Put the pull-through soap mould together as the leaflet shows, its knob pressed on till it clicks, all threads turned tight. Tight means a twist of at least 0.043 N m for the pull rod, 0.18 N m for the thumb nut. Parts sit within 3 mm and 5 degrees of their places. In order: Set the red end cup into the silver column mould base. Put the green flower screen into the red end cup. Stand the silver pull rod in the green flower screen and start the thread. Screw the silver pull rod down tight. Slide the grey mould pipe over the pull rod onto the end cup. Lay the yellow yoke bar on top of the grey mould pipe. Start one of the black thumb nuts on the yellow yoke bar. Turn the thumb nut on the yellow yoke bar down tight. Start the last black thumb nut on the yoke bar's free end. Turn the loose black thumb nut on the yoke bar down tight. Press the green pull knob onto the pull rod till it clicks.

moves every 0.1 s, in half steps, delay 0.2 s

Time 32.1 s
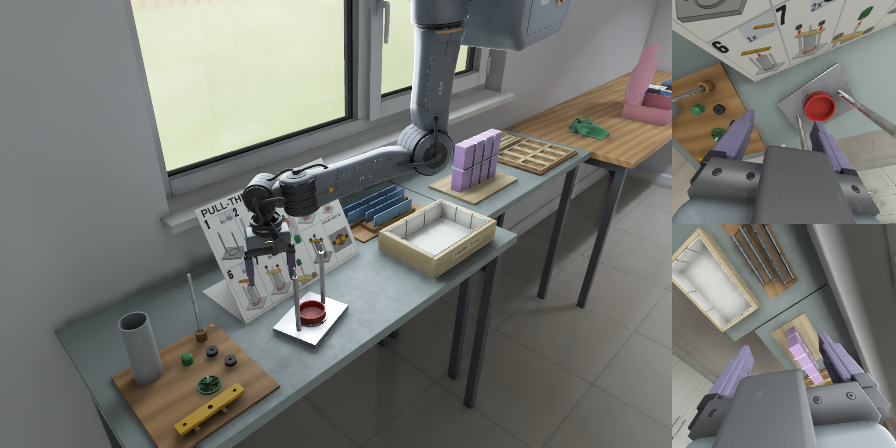C530 R571602629500600500464500593094e620517679 L456667473500600500597500526081e541598493

L444478400500496500500
L451482395500498500460
L453486396
L457492401
L463498412
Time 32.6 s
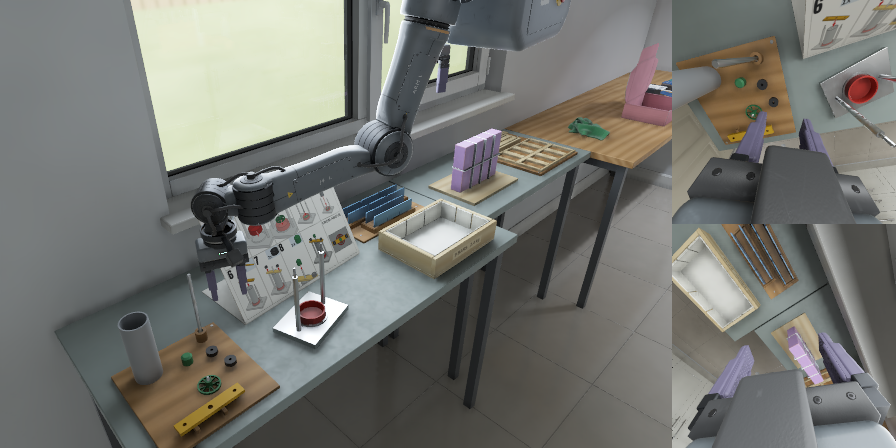C530 R571602629500600500464500593094e620517679 L437659445501600501594499533034e515590478

L472508431
L480514453
L490514478
L497510493
hold
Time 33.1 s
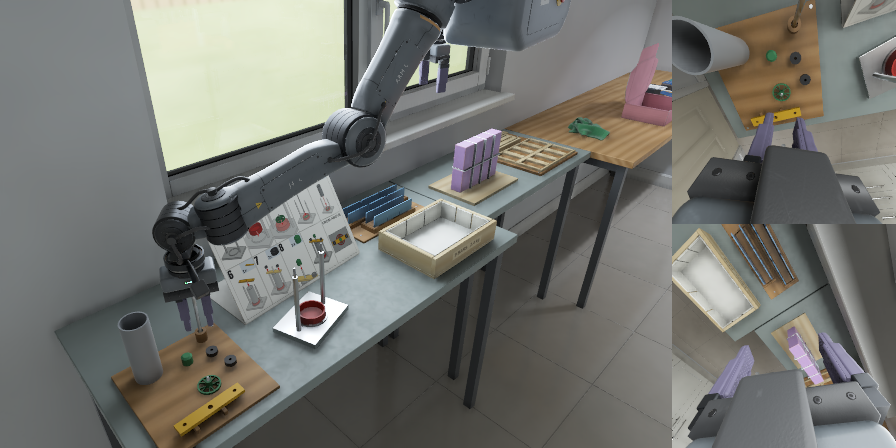C530 R571602629500600500464500593094e620517679 L429660427501600501594499533030e505580466

hold
hold
hold
hold
R500504500 L500504500e502508504
R500514500e500516500 L500516500e502518504
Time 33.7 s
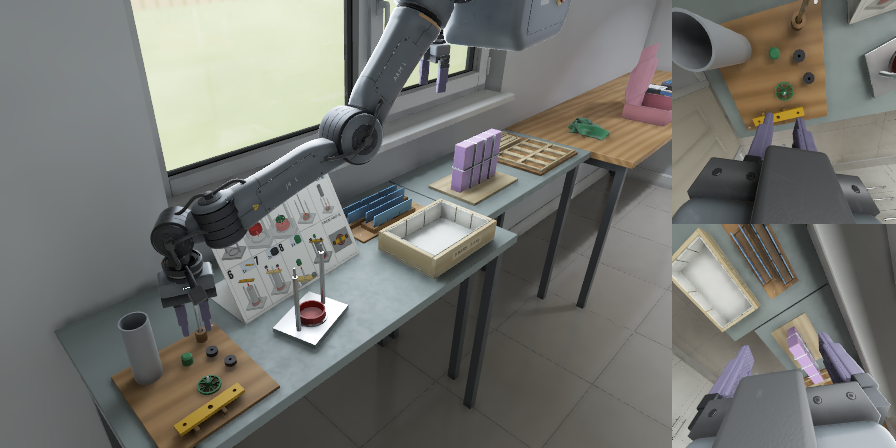C530 R571602629500600500464500593094e620517679 L429662426500600500594500533030e504579465

R500528500e500530500 L500532500e502532501
R500542500e500542500 L500544500e501542498
R500554500e498550499 L500552500e499544497
R500556500e498552499 L500554500e499542497
R500550500e500548500 L498550499e500542500
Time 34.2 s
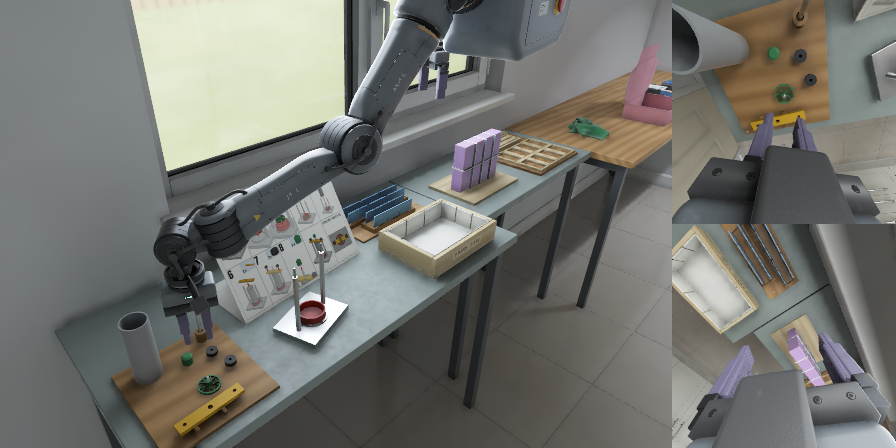C530 R571608629500600500464500593094e620523679 L429668426500600500594500533030e504585465

R500544500e500544500 L500544500e502544501
R500542500e500542500 L500540500e502544501
R501540498e500542500 L501540498e503544499
R500536500e500540500 L500538500e503546502
R500526500e500532500 L500526500e505542503
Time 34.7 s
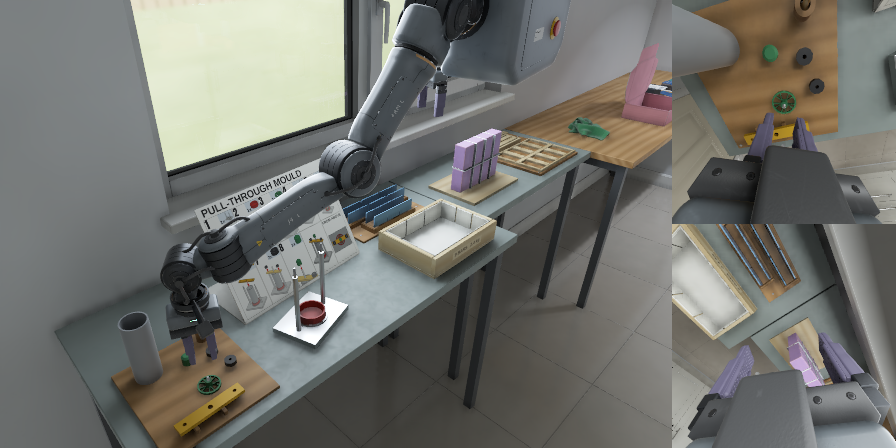C530 R571623629500600500464500593094e620539679 L429683426500600500594500533030e504600465

L499512502
hold
L500500500
hold
hold
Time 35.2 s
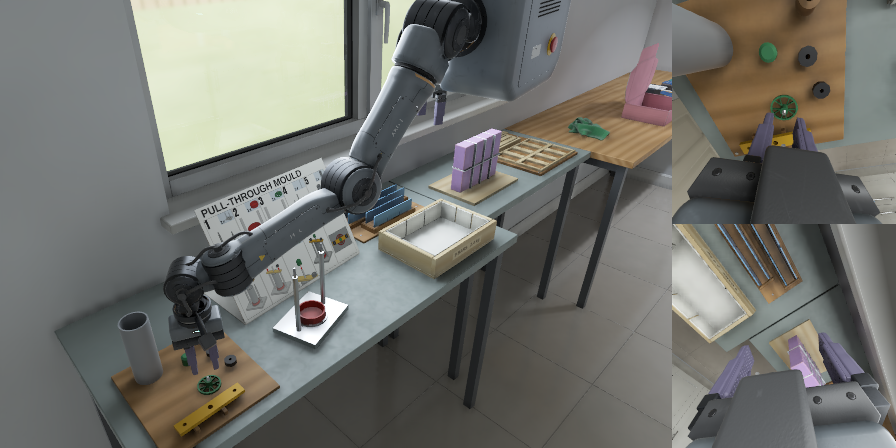C530 R571627629500600500464500593094e620543679 L429687426500600500594500533030e504605465

L499524502
L497544501
L498546499499500502500
L501540498497500501479
L502530501
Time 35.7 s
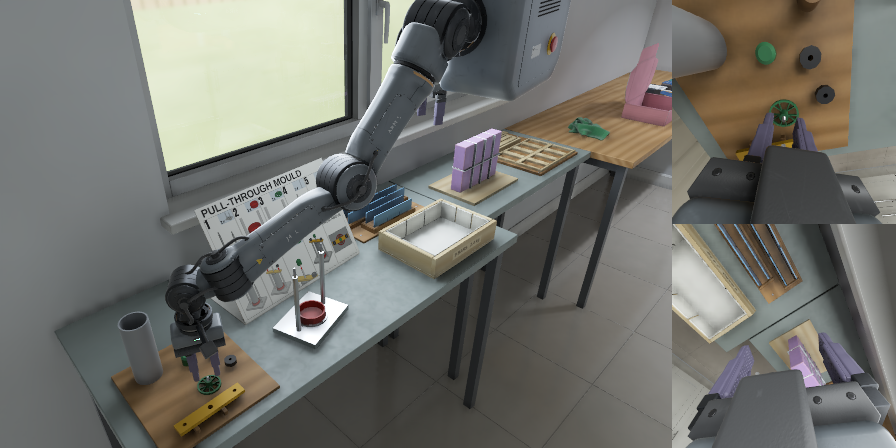C530 R571627629500600500464500593094e620543679 L429693426500600500594500533030e502603464

L500514500
L498504499
hold
hold
L502502501
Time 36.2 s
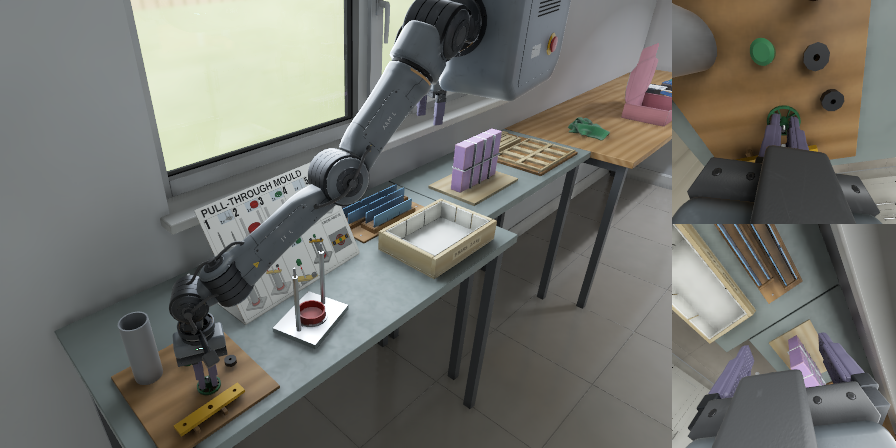C530 R571627629500600500464500593094e620543679 L429698426500600499594500533013e498599463

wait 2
R500496500 L502498501
R500482500e500482500 L502484501e500484500
R500466500e500466500 L500466500e498464499
R497456501e500456500 L497454498e502458501
R500456500e500458500 L500454500e504464500
R502460501e500460500 L502462501e500460500
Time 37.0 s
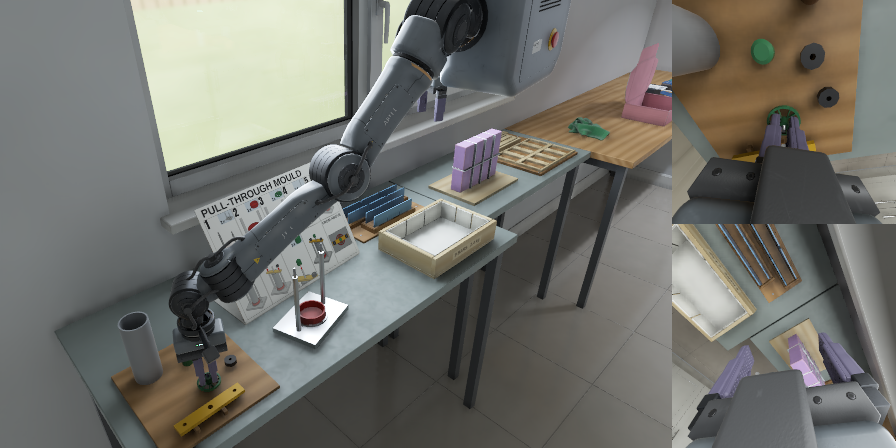C530 R571623629500600500464500593094e620539679 L429694426500600499594500533013e498596463

R500476500e500470500 L500476500e493460500
Le494478499
L500498500
hold
hold
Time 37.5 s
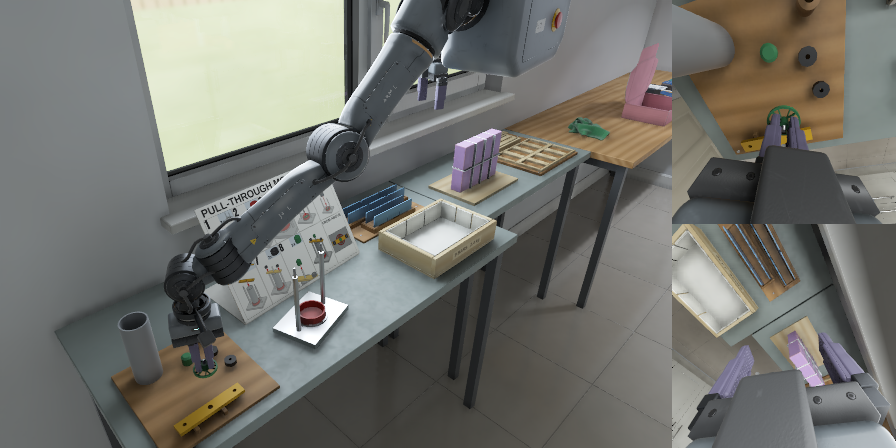C530 R571615629500600500464500593094e620530679 L429686426500600499594500533013e498587463

R500498500
L503494507
L509480524502500501500
L520470547502502501500
L535468580503504499500
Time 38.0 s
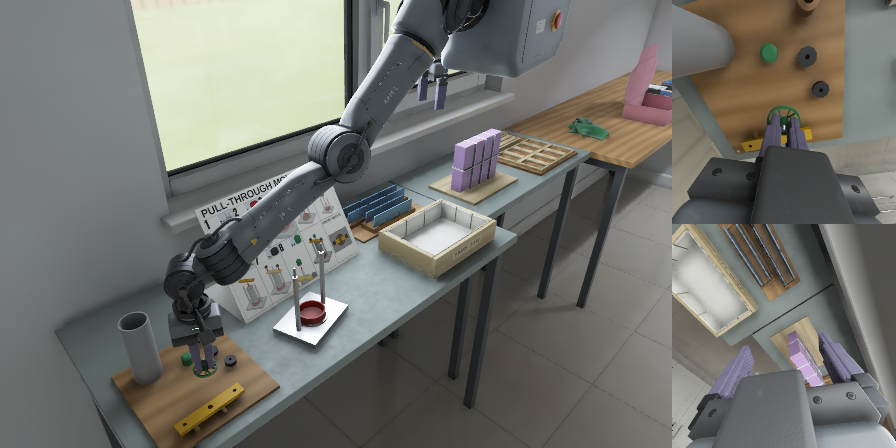C530 R571615629500600500464500593094e620530679 L429685426500600499594500533013e499588463

L546472605501506498500
L551478616500506500500
L555482618500506500500
L561482615501508498500
L571482606501508498500
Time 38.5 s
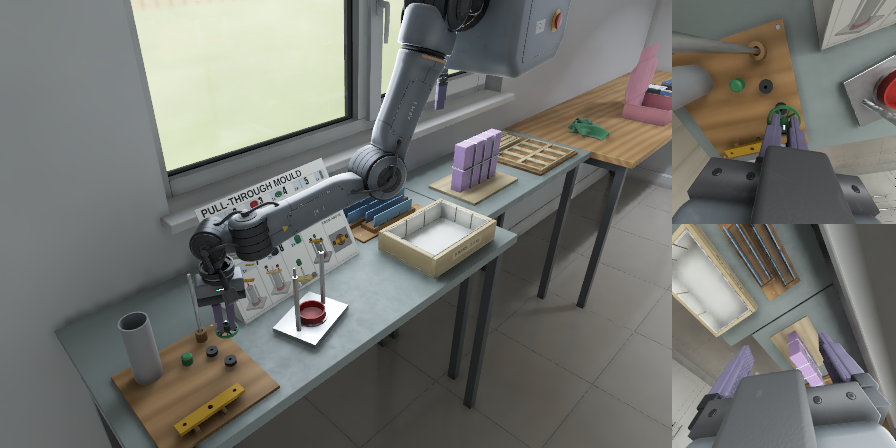C530 R571615629500600500464500593094e620530679 L439677449499600500596501530013e520605479

L588484591501506498500
L600488570501506498500
L608494542501506498500
L603510519
L584538509
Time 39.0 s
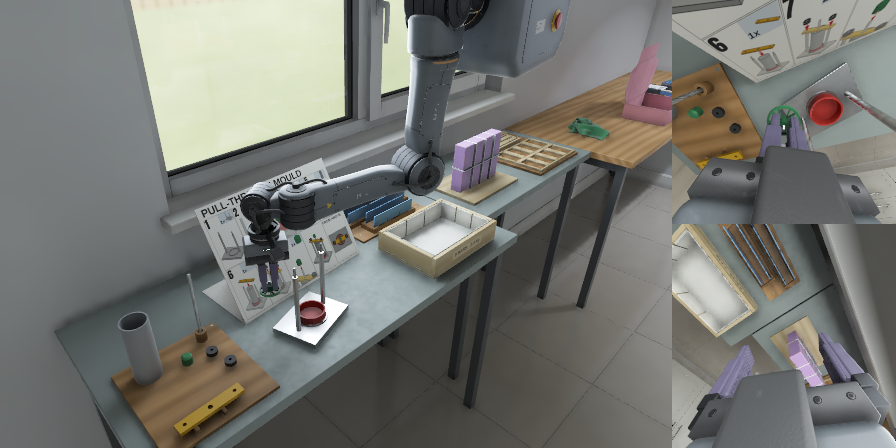C530 R571615629500600500464500593094e620530679 L460673474500600500597500524013e544611498

L556556504
L528558501502500501500
L512548500
L502530501
L502514501
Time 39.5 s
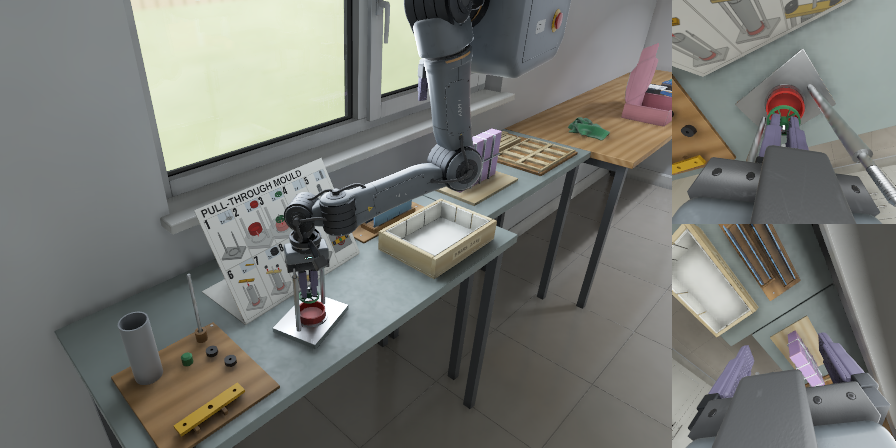C530 R571615629500600500464500593094e620530679 L480683477500600500598500522013e562610498

L500504500
hold
hold
hold
hold
hold
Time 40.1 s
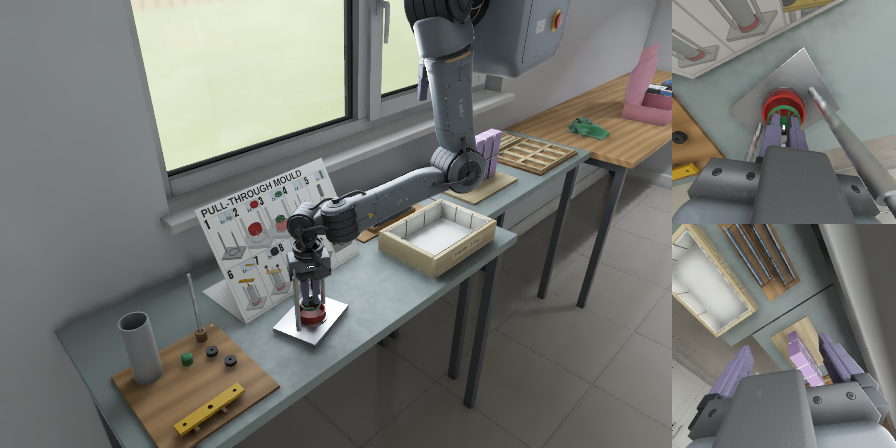C530 R571615629500600500464500593094e620530679 L480687477500600501598500522013e563610495

hold
L499518502
L499534502498500499500
L501534498
L501526498
L500520500
L500514500
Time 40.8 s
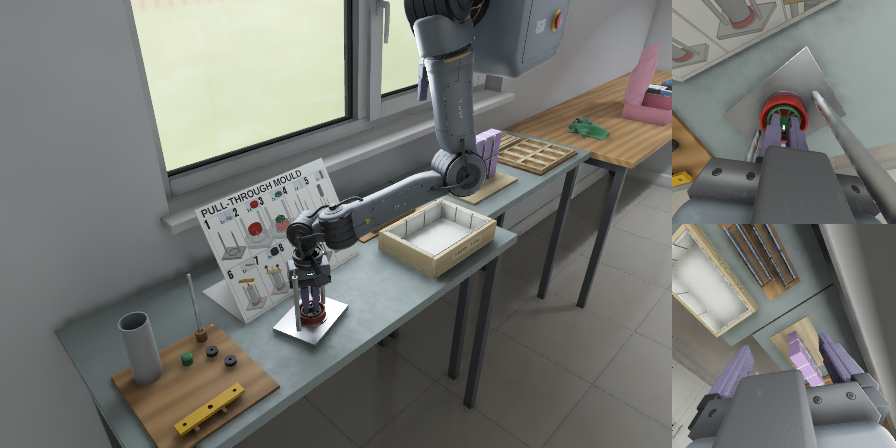C530 R571615629500600500464500593094e620530679 L480694477500600500598500522013e562609489

hold
hold
hold
L500502500500500500514
hold
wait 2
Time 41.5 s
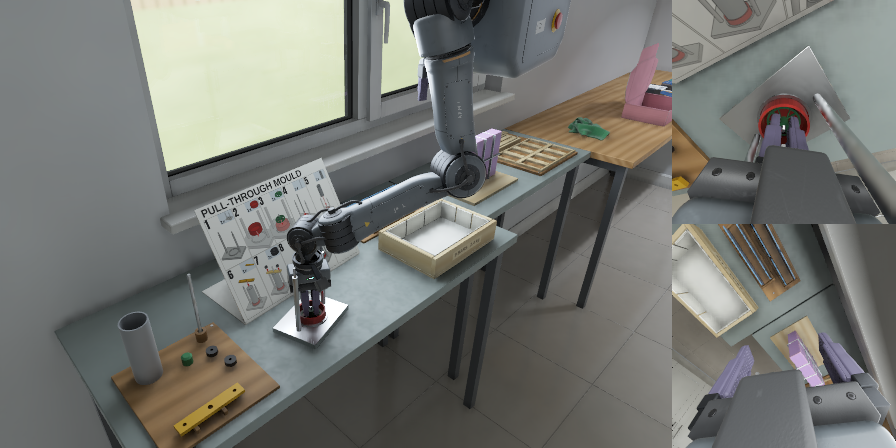C530 R571615629500600500464500593094e620530679 L480695477500600500598500522013e562609488

L500498500
hold
hold
hold
L500472500
L497438501
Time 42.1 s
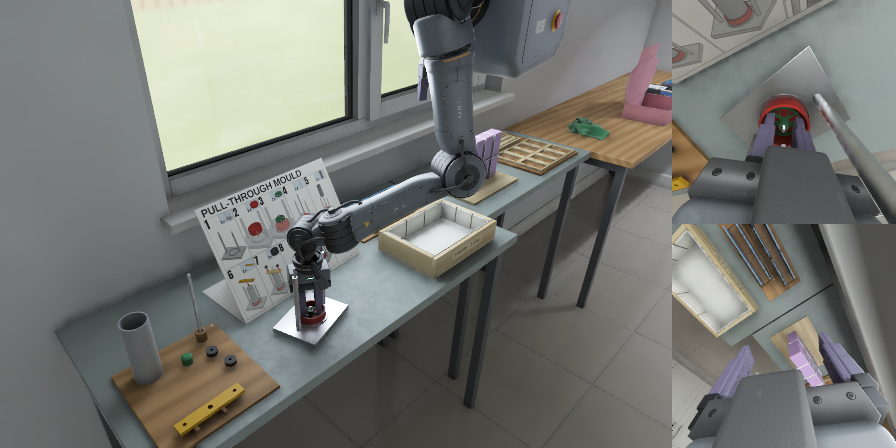C530 R571615629500600500464500593094e620530679 L480695477500600500598500522027e562609488

L488410500
L479396496500492500500
L466408491500462500500
L454432486500428500500
L448454485500404500500
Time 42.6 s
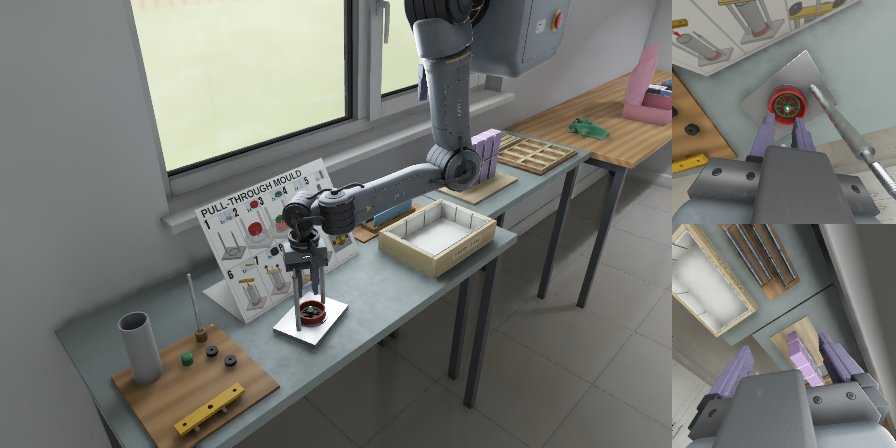C530 R571615629500600500464500593094e620530679 L478677477500600500597500524027e560610501

L444468485500392500500
L444476485500388500500
L444474485500388500500
L443474486500388500500
L445474487500388500500
